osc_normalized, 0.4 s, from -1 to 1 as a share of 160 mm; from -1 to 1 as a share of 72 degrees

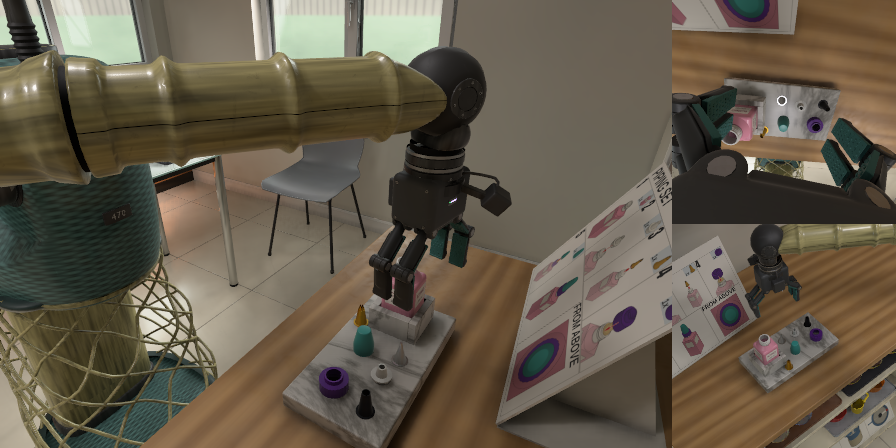R 848 6 183, 1 0 -100, -22 -97 -1, 112. Camera 981 -427 488, -46 76 -46, 86 51 0

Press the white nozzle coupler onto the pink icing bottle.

[-0.027, -0.045, -0.076, 0.001, 0.003, 0.028, -0.20]
